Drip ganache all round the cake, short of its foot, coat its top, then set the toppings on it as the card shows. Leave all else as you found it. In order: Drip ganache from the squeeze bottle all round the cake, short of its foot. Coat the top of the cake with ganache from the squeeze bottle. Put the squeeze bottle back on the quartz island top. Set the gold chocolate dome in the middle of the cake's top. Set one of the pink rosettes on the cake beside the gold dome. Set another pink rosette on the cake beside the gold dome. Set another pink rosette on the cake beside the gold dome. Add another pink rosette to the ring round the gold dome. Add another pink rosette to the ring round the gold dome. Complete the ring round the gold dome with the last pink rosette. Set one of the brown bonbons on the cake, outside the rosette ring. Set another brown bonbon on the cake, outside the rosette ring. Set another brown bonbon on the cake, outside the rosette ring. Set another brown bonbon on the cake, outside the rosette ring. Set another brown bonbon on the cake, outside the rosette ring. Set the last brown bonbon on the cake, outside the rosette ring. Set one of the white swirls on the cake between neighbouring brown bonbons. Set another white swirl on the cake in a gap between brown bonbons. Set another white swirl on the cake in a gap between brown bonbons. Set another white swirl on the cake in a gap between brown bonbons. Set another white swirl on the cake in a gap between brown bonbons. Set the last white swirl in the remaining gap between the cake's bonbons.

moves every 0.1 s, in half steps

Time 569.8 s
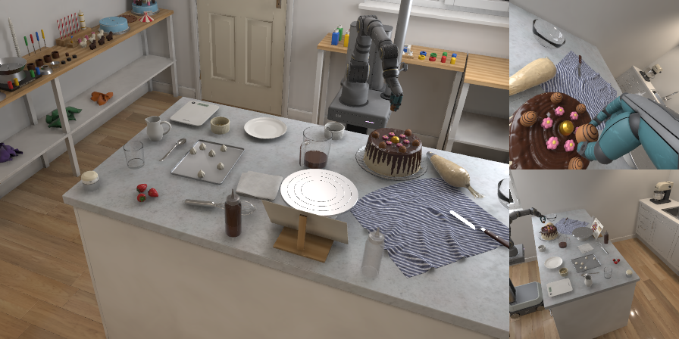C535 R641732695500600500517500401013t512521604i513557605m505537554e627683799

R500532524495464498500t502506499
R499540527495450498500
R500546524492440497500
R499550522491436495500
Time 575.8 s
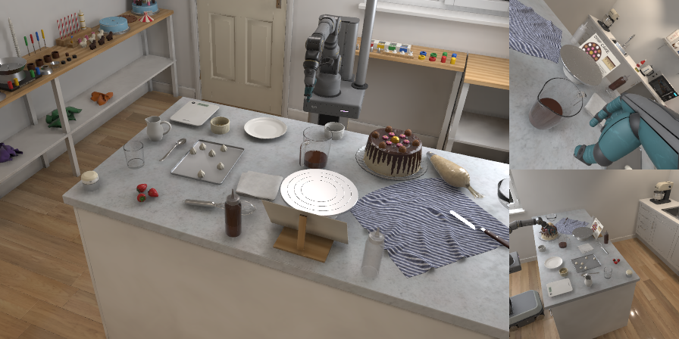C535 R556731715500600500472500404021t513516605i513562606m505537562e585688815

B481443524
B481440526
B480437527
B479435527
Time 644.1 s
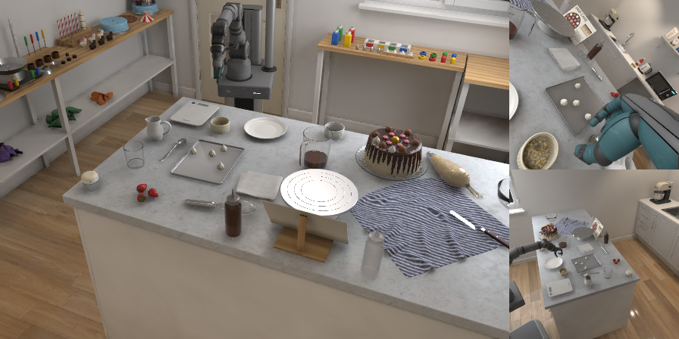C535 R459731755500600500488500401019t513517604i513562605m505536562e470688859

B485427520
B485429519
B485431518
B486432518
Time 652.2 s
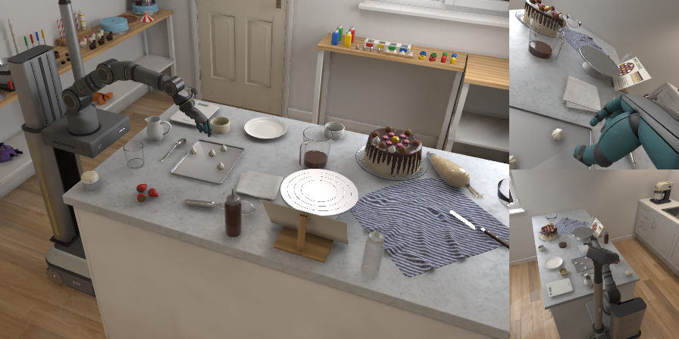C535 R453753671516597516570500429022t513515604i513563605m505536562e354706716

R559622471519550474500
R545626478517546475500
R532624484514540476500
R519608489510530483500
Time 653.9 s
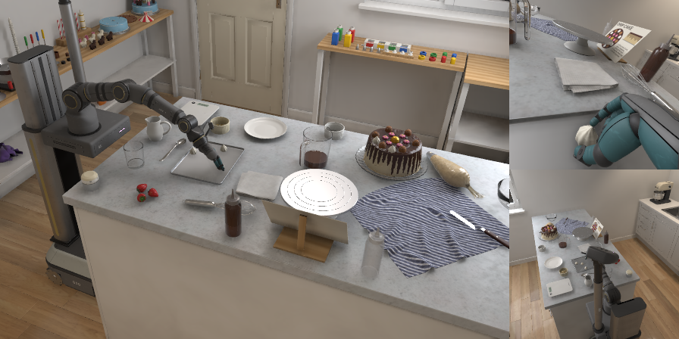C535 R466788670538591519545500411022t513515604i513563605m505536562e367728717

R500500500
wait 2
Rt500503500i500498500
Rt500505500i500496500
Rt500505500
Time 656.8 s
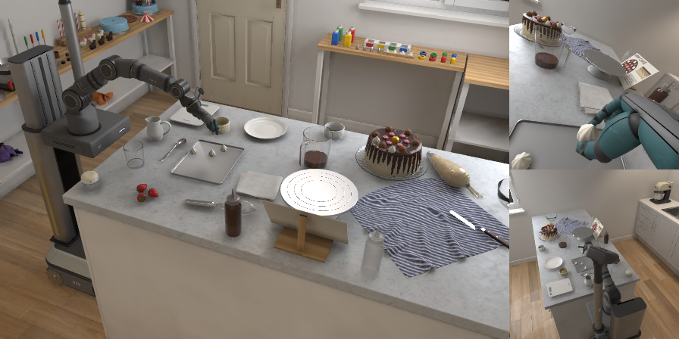C535 R459755688524595522569499427013t513522605i513558606m505537555e356705723

R448426619485438515500
R447432622484436514500
R446440625482436513500
R445444627481436511500
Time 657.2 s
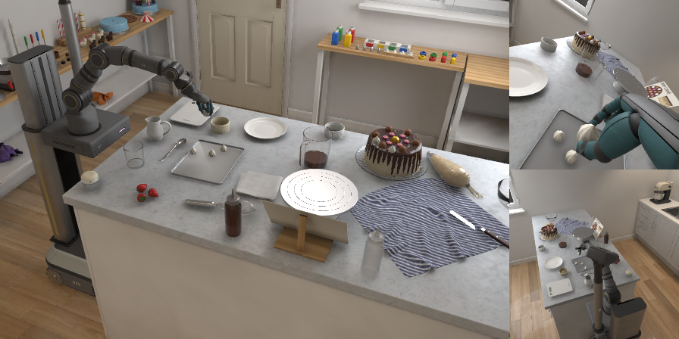C535 R450745707510598518589499454013t513522605i513558606m505537555e346694727

R441450629480436509500
R442452631480438509500
R440456632481440506500
R440458632482444504500
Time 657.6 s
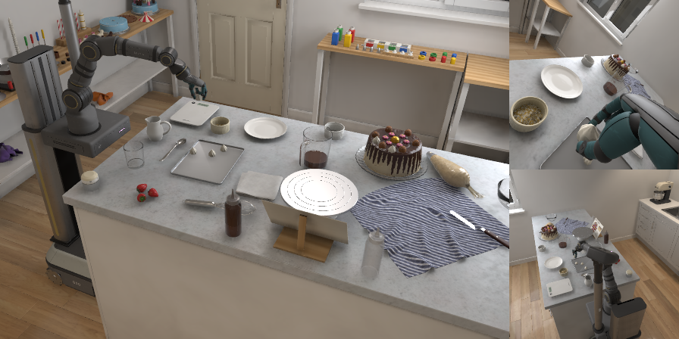C535 R441737727502600509599499486013t513522605i513558606m505537555e337688732

R440464630484450503500
R443466624486456502500
R451474607487466501500
R461480585491476500500
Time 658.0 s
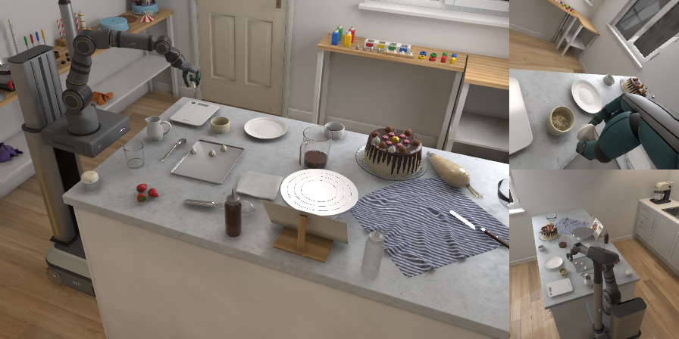C535 R432732746500600501600500509013t513522605i513558606m505537555e329684736

R475488553496486500500
R486492528
hold
hold
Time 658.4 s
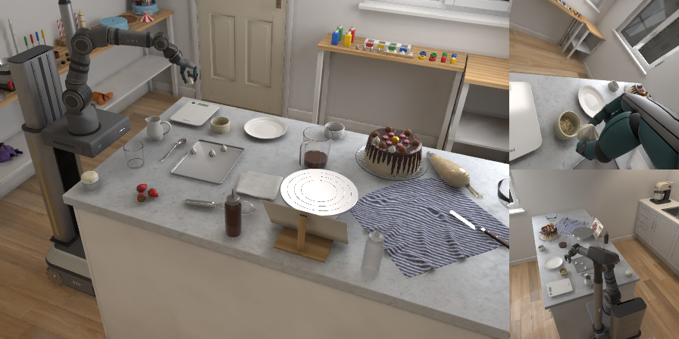C535 R430731751500600500599500514013t513522605i513558606m505537555e326683738

hold
hold
B499501499
B497504496
B495509492
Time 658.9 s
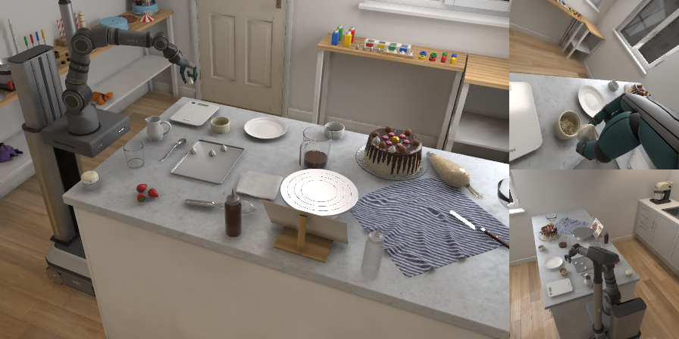C535 R429731751500600500599500513013t513522605i513558606m505537555e326683738

B492515487
B488520483
B485525479
B483529475
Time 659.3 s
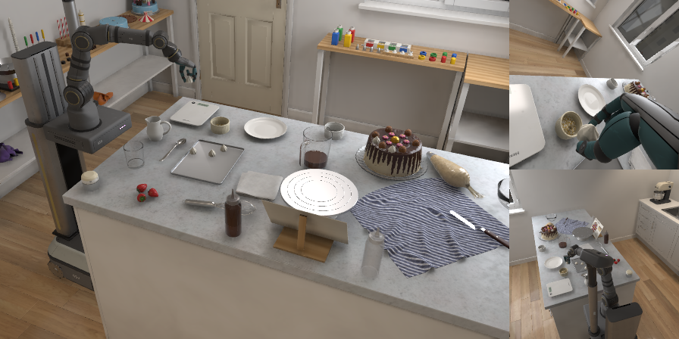C535 R428731754500600500600500507013t513522605i513558606m505537555e324683746

Rt501507498i500493498m500501499 B481534471
B479538467
R500500500 B476543463
B474547460
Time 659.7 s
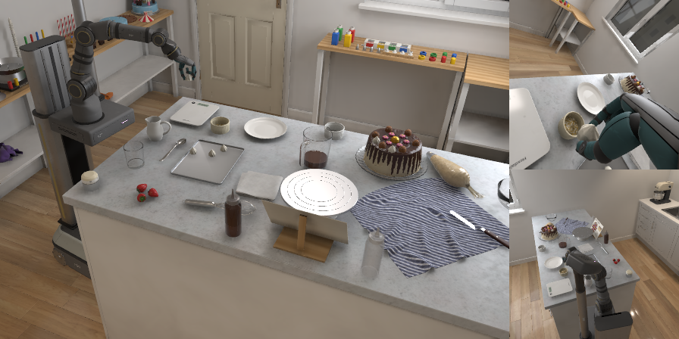C535 R427731760500600500600500497013t513522604i513558605m505538554e323683761

B472550457
B471553454
B469556451
B468559449
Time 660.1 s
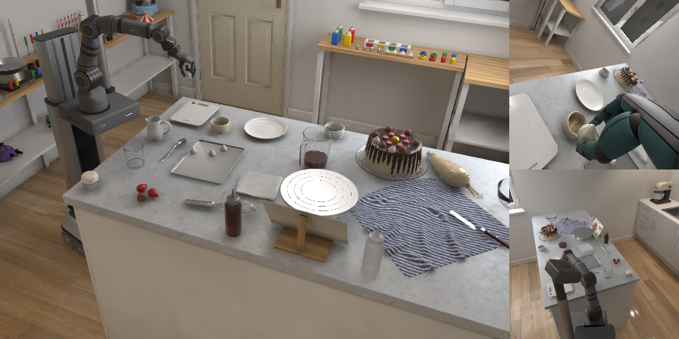C535 R426731767500600500599500483013t513522604i513558605m505538554e323683783

B466561448
B466564446
B465565444
B465566443
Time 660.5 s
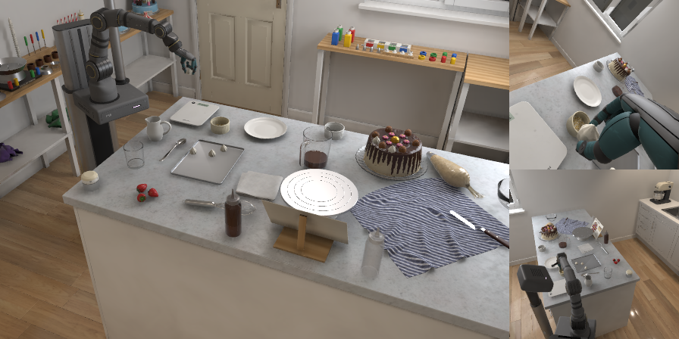C535 R427731777500600500595500468013t513522604i513558605m505538554e327683808

B464566443
B464567443
B464567443
B464566444
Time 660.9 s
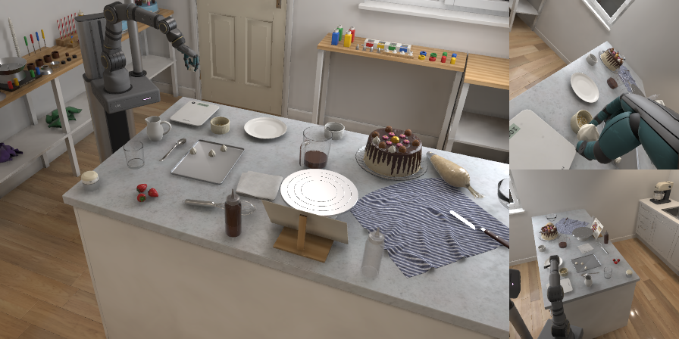C535 R429731786500600500588500452013t513522604i513558605m505538554e336683834

B465565445
B466564446
B467562447
B467559448
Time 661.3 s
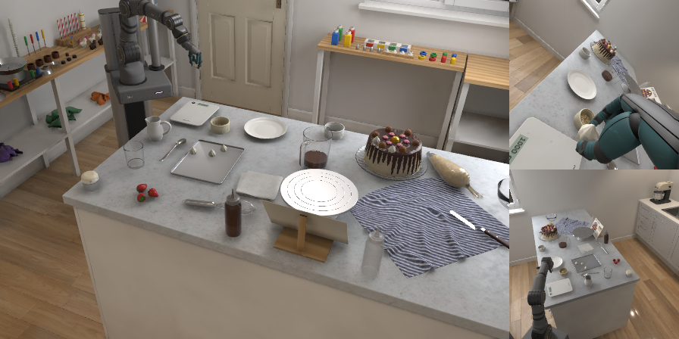C535 R432731795500600500579500439013t513522604i513558605m505538554e348683856

B468557451
Rt499506499 B470554453
B472551456
B474548459
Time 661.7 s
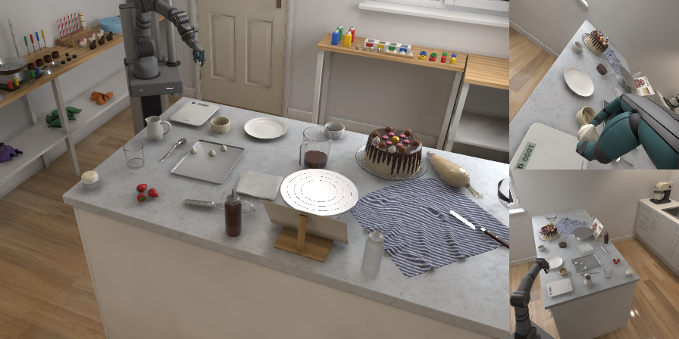C535 R436731801500600500570500429014t513521604i513557605m505538554e361683874

B476544463
B478539466
B480535469
B482530473
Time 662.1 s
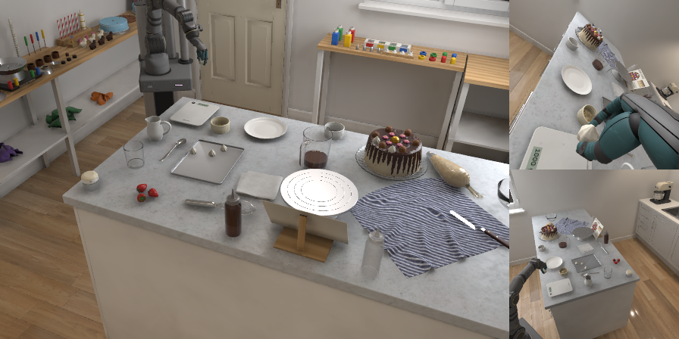C535 R439731805500600500563500422014t512521604i513557605m505538554e373683886

B485526478
B488521482
B491516486
B493511490
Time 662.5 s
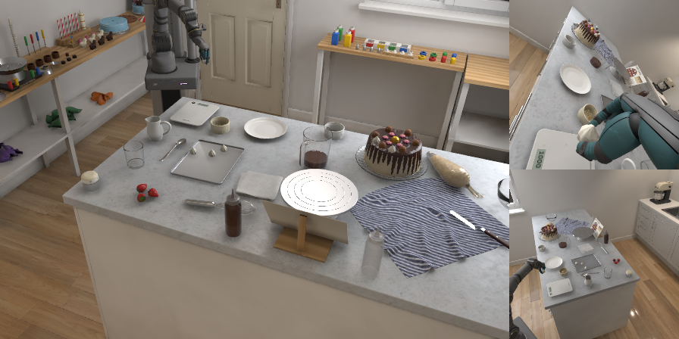C535 R441731808500600500559500419014t512521604i513557605m505538554e380683892

hold
hold
hold
hold
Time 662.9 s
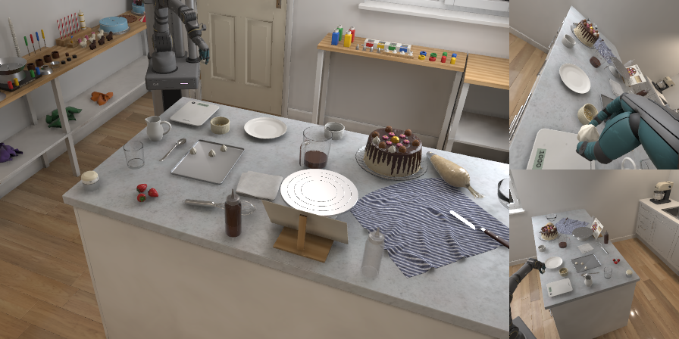C535 R441731808500600500558500419014t512521604i513557605m505538554e381683893

hold
hold
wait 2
B500502499
B501506498
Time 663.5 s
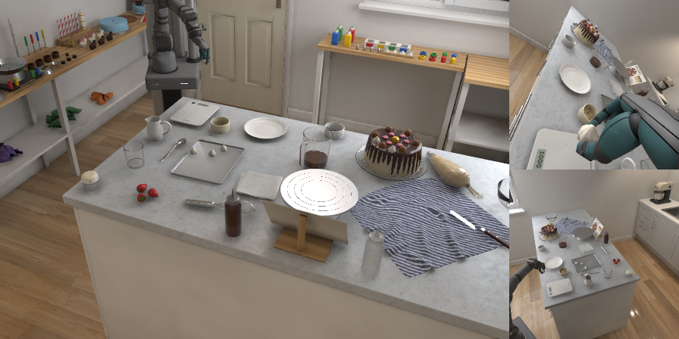C535 R441731808500600500558500419014t512521604i513557605m505538554e381683893

B502511498
B503515497
B504520495
B505524494
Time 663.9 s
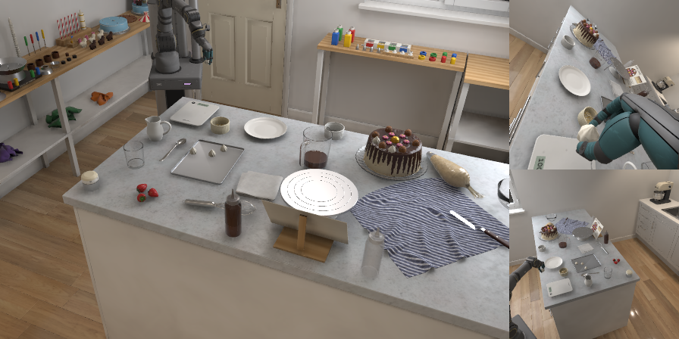C535 R446731806500600500557500418014t512521604i513557605m505538554e387683892

B506528493
B507532492
B508537491
B508541490
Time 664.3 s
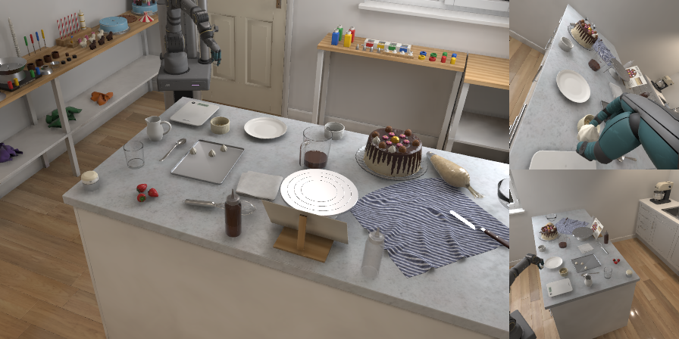C535 R456731803500600500556500417014t512521604i513557605m505538554e399683890

B509544489
B510547488
B511551488
B511554487
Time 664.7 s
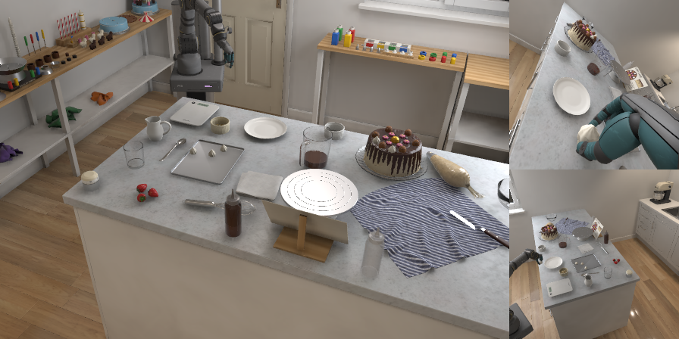C535 R472731797500600500553500415014t512521604i513557605m505538554e418683886

B512557486
B513560485
B514563484
B514566484
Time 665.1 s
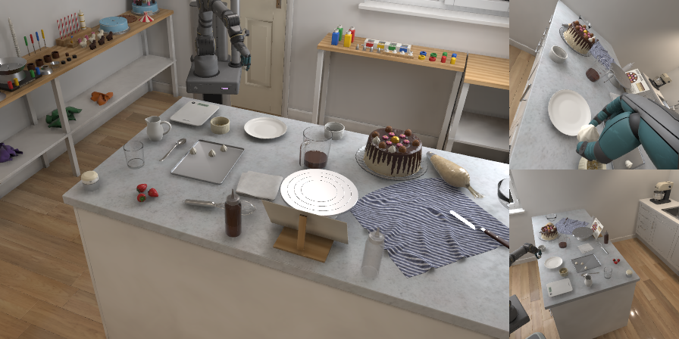C535 R492731789500600500549500413014t512521604i513557605m505538554e442683881

B514568484
Rt501507499i501494499 B515569483
B515570482
B516572482
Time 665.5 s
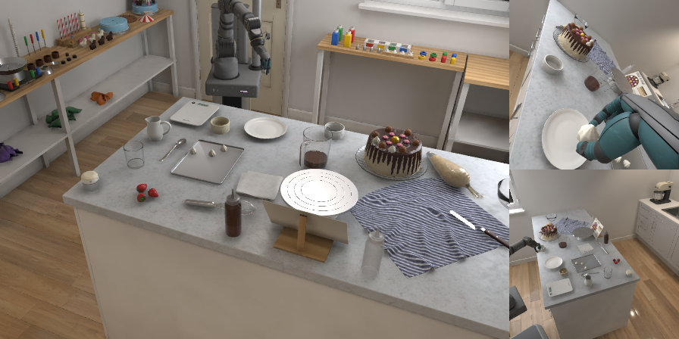C535 R515731779500600500544500410014t513521605i513558605m505538554e470683873

B516574482
B516575482
B516575481
B516575481
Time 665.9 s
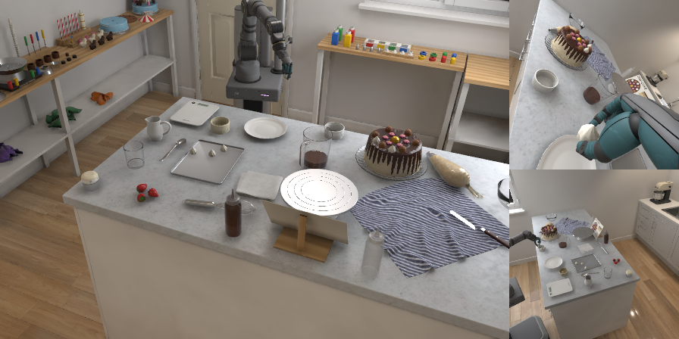C535 R539731766500600500540500408014t513522605i513558605m505538554e499683863

B516575481
B516575482
B516575482
B516575482
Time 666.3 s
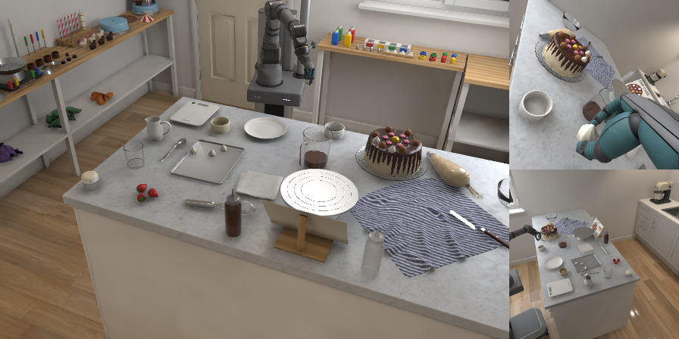C535 R563731753500600500534500406014t513522605i513558605m505538554e527683851

B516574482
B516572482
B515570482
B515568483
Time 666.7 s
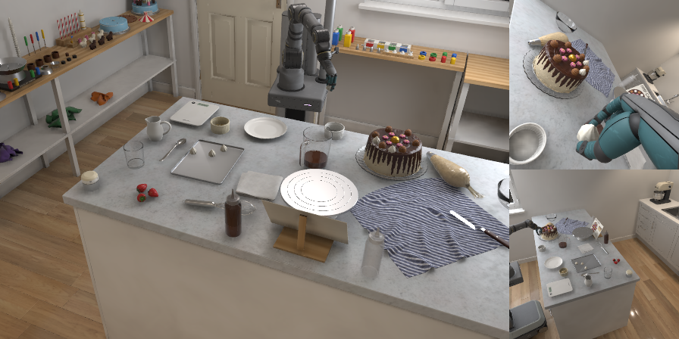C535 R584731738500600500529500404014t513522605i513558605m505538554e554683838

B514567484
B514565484
B513562484
B513559485
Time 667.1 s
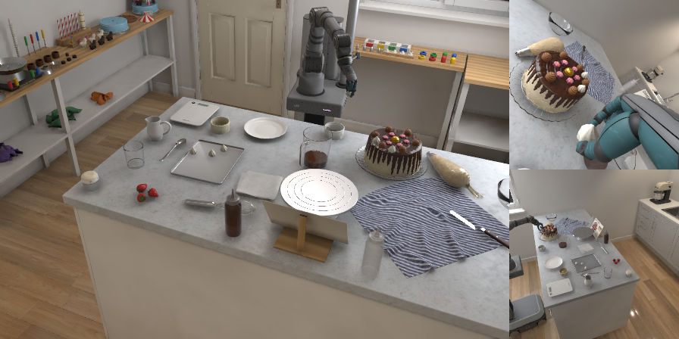C535 R603731724500600500525500403014t513522605i513558605m505538554e578683825

B512557486
B511554487
B510550488
B510546489
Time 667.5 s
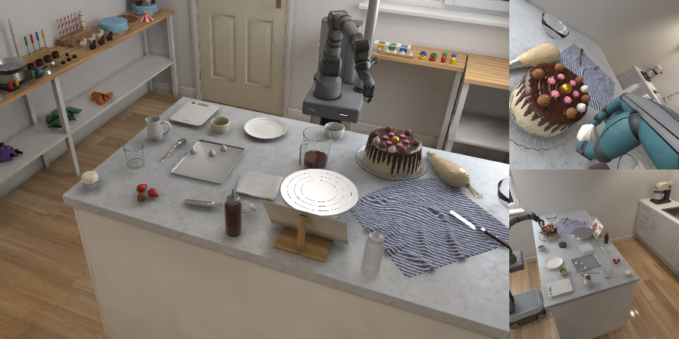C535 R619731711500600500521500402014t513522605i513558605m505538554e597683814

B509543489
B508540490
B507536491
B507531493
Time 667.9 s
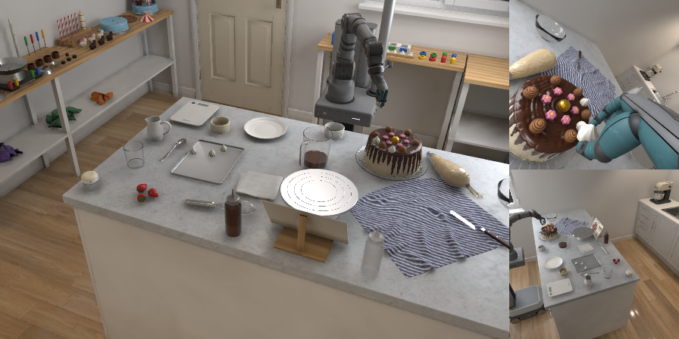C535 R630731702500600500518500402014t513522605i513558605m505538554e611683805

B506527494
B505523494
B504518495
B503514496
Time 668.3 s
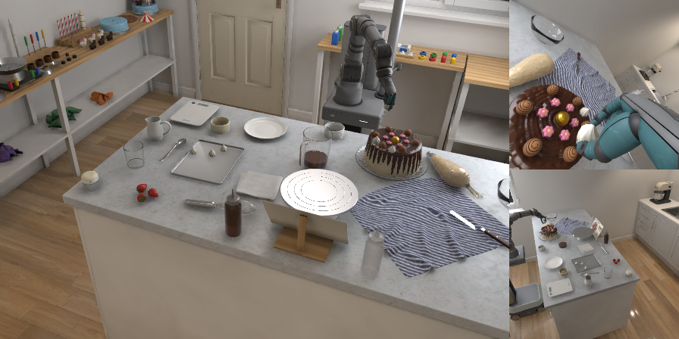C535 R636731696500600500516500401014t513522605i513558605m505538554e619683799

B502510498
hold
hold
hold
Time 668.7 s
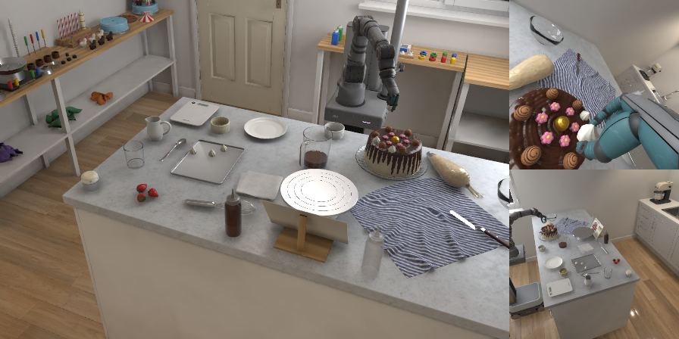C535 R637731694500600500516500401014t513522605i513558605m505538554e621683798

hold
hold
hold
hold
R510504483500500496500
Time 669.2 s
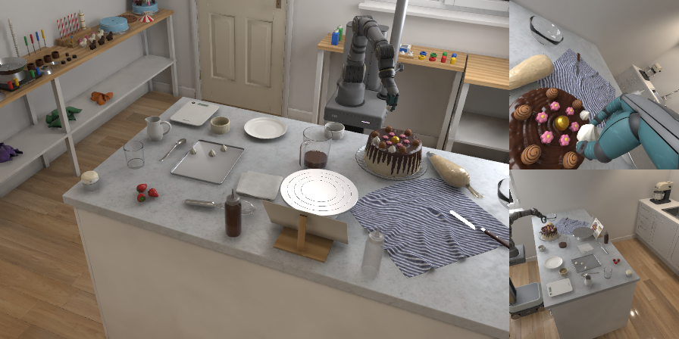C535 R637731695500600500516500401014t513522605i513558605m505538554e621683798

R522510462501498488500
R539520435505496476500
R551528414507494466500
R558540400507494457500
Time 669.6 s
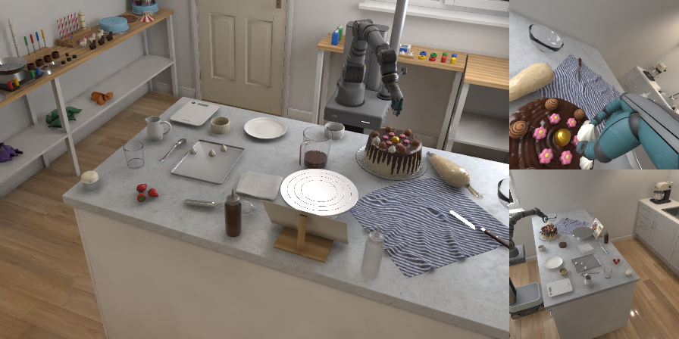C535 R643734687509600502518501402014t513522605i513558605m505538554e620687789

R562550394508492450500
R559566397508492450500
R553580407508494455500
R537596431505496467500
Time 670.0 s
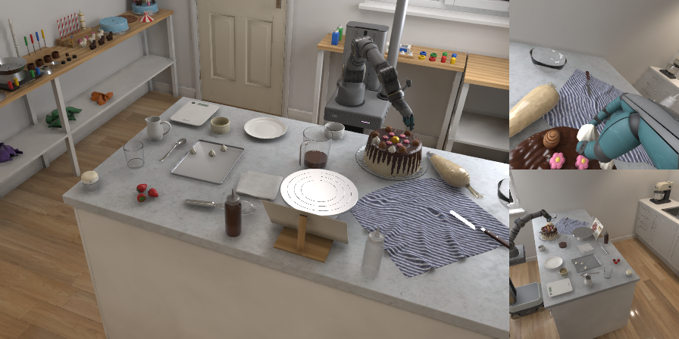C535 R653743671533594508522501402014t513522605i513558605m505538554e618700770

R525604458
R511592480
R504572494
R499544498
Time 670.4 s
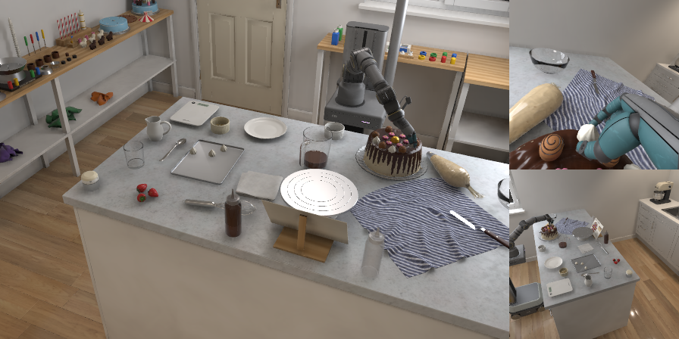C535 R657757665541591510523500403014t513522605i513558605m505538554e617708763

hold
hold
hold
hold
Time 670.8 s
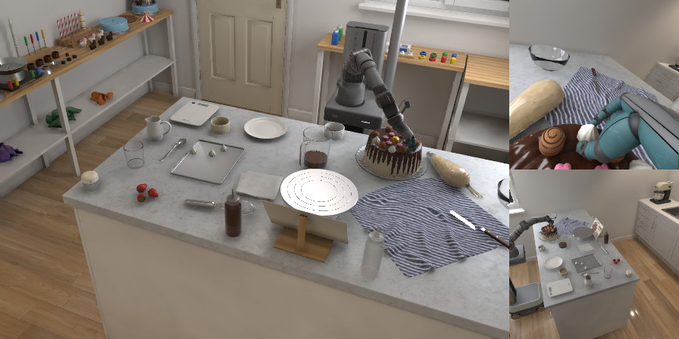C535 R657760665541591510523500403014t513522605i513558605m505538554e616709763

hold
R498500501t500503499i501497499
R498502501t500499500i500499500
Ri500501500
R498498501t500499500i500502500
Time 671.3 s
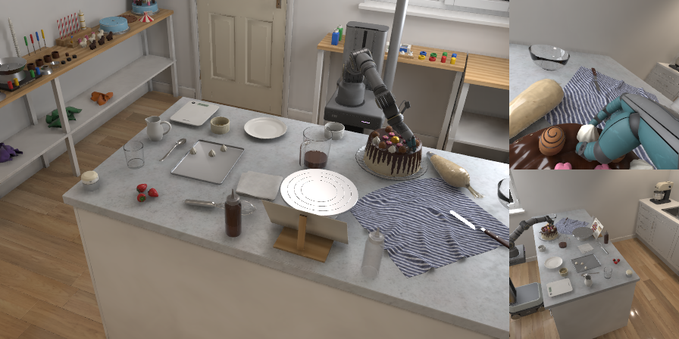C535 R657761665541591510523500403016t513520605i513559605m505538554e616709763

R498486501t500498500i500503500
R498468501t500497500i500503500
R489444505t500496500i500502500m500500502
R475426509m500499504
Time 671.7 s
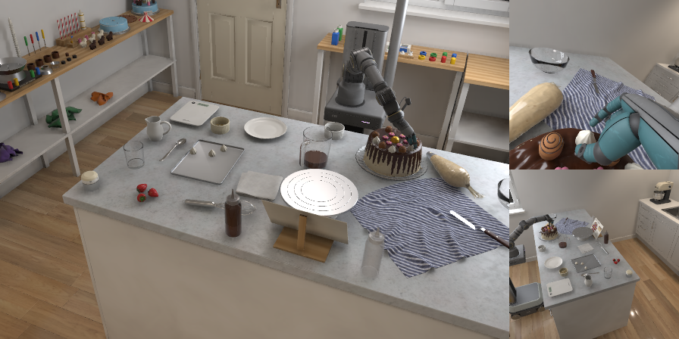C535 R656755666541591509523500403020t513517605i513562605m505537555e617708763

R443420519499506503500t500499500m500499506
R413426530498512505500m500499506
R389438541498518510500
R376450546499522513500
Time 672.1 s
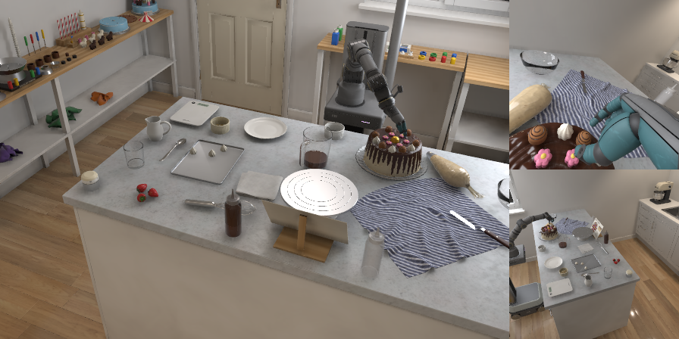C535 R643745670539592506516499401020t513517605i513562605m505536561e614701769

R369458550500526515500
R367464550499530518500m500500501
R364468549500532520500
R364472549501534522500
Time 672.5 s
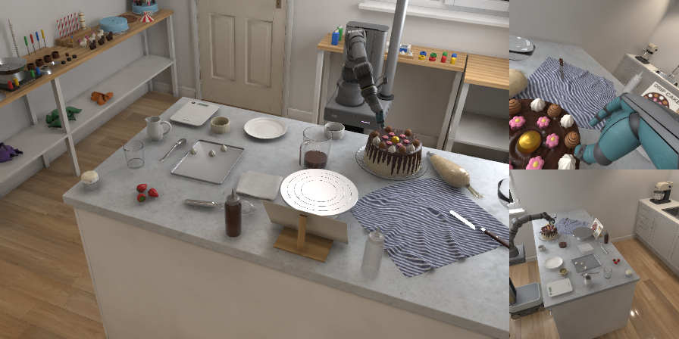C535 R622739677530595500501500400020t513517605i513562605m505536562e611692780

R366476549503534521500
R366478549503536521500
R364480549503536521500
R364480549505536522500
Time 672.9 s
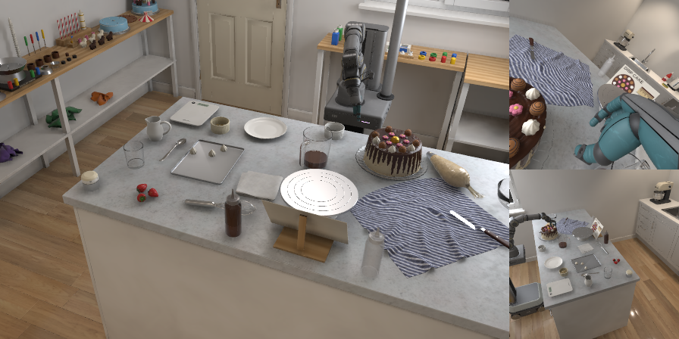C535 R601736685519598496481500402020t513517605i513562605m505536562e611688788

R364480549505536522500
R365482547507534521500
R365484547506532519500
R365486547507530516500
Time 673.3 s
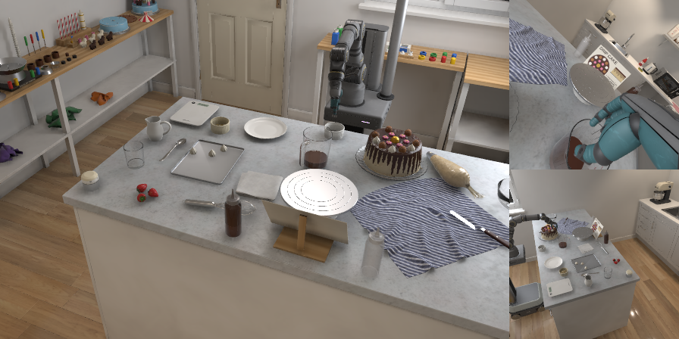C535 R580733692508600497464500407020t513517605i513562605m505536562e611686792

R371488544507526515500
R381488542506522513500
R401490533504516509500
R423494528503512507500
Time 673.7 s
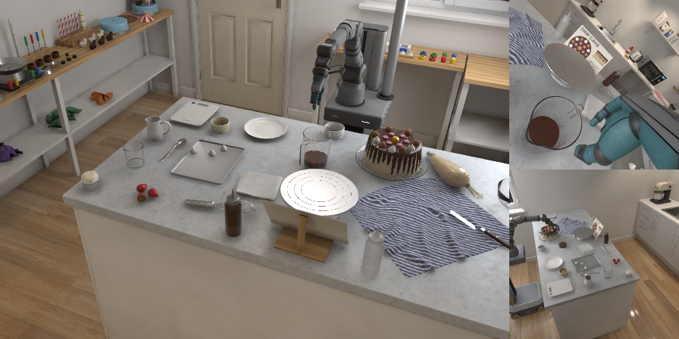C535 R562732698502600499453500412020t513517605i513562605m505536562e608687792

R451496517
hold
hold
hold
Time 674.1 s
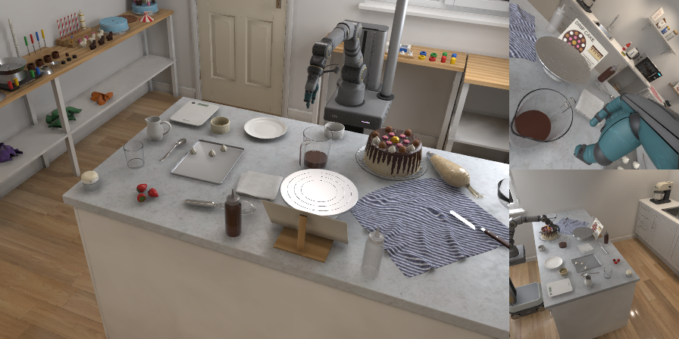C535 R557731700500600500451500413020t513517605i513562605m505536562e607687792

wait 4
R499500498
hold
hold
R500500500
hold
hold
hold
B501494500
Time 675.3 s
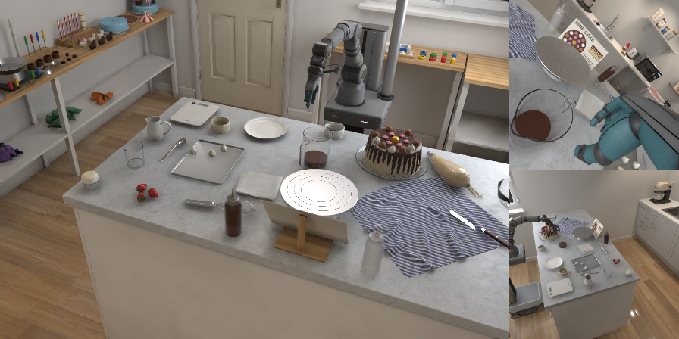C535 R557731700500600500451500413020t513517605i513562605m505536562e607687792

B502484500
B504473500
B505463499
B506453499
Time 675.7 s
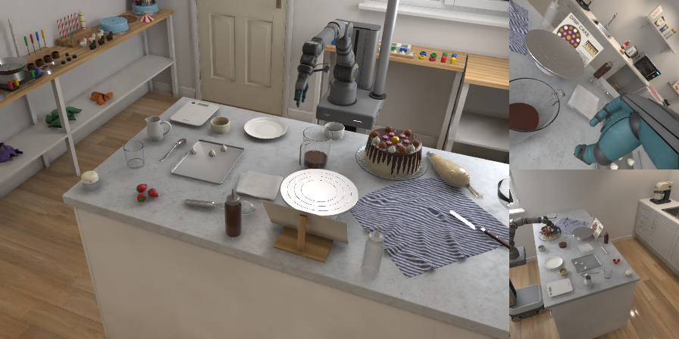C535 R545731703500600500451500413020t513517605i513562605m505536562e597687794

B507445499
B508439499
B509435499
B509433500
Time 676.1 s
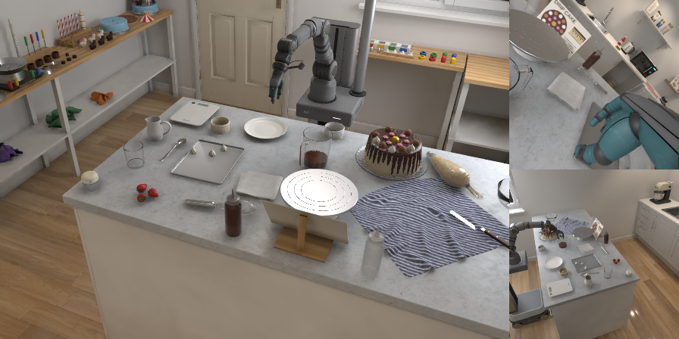C535 R519731710500600500451500413020t513517605i513562605m505536562e572687801

B509433500
B509434499
B509437499
B508443499
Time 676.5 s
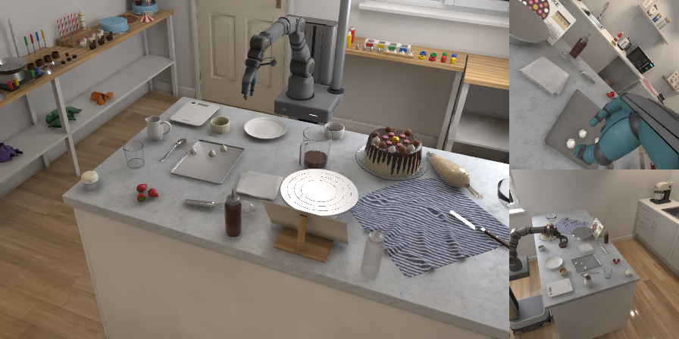C535 R491731717500600500451500413020t513517605i513562605m505536562e545687808

B507451499
B505459499
R504500498 B504469500
B503480500
